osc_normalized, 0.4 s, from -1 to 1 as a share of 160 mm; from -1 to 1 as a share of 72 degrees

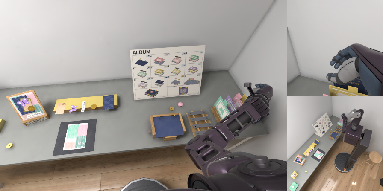R 402 -624 1060, 72 -31 -62, -15 -94 29, 18, tips 12 24 105, 20 54 105, 5 55 105, -8 34 56, -18 33 50. Base. Camera 121 -21 1576, 57 -14 -81, -24 -97 0

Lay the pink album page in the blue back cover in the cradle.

[0.098, 0.032, -0.271, 0.203, 0.161, -0.006, 0.54, 0.000, 0.000, 0.000, 0.000, 0.000, 0.000, 0.000, 0.000, 0.000, 0.000, 0.000, 0.000, 0.000, 0.000, 0.000, 0.000, 0.000, 0.000]
